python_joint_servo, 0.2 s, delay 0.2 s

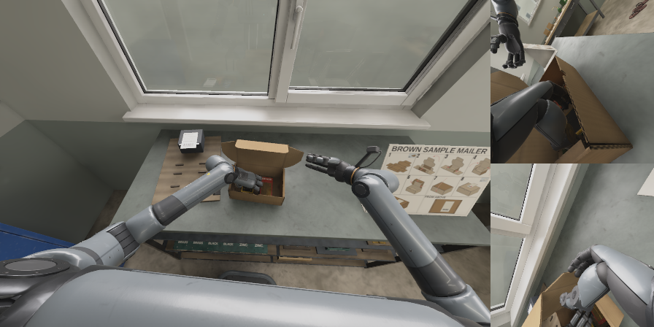R joints -9 45 -8 122 61 -41 106, 546 -208 1065, 38 92 -9, 63 -33 -71, 43, tips 17 17 124, 26 76 125, 6 77 125, -15 77 121. L joints 18 29 -42 100 55 -56 -57, 504 28 881, 28 -5 -96, 6 100 -3, 70, tips 17 -3 124, 27 -89 125, 6 -90 125, -16 -90 121. Torso joints 796. Base. Head 5 52. Camera 122 8 1544, 62 5 -79, 9 -100 0
right.servo_j([-0.159, 0.781, -0.142, 2.132, 1.057, -0.724, 1.847])
right.gripper.move(0.043)
right.move_thumb(0.017, 0.017, 0.124)
right.move_index(0.026, 0.076, 0.125)
right.move_middle(0.006, 0.077, 0.125)
right.move_ring(-0.015, 0.077, 0.121)
left.servo_j([0.314, 0.511, -0.739, 1.753, 0.952, -0.976, -1.003])
left.gripper.move(0.070)
left.move_thumb(0.017, -0.003, 0.124)
left.move_index(0.027, -0.089, 0.125)
left.move_middle(0.006, -0.090, 0.125)
left.move_ring(-0.016, -0.090, 0.121)
torso.move(0.796)
base.move(0.000, 0.000, 0.000)
head.move(0.089, 0.907)

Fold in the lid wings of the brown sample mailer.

right.servo_j([-0.170, 0.786, -0.182, 2.045, 0.885, -0.513, 1.517])
right.move_index(0.026, 0.077, 0.125)
left.servo_j([0.324, 0.500, -0.760, 1.723, 0.926, -0.982, -0.996])
left.gripper.move(0.071)
left.move_index(0.027, -0.093, 0.124)
left.move_ring(-0.016, -0.091, 0.121)
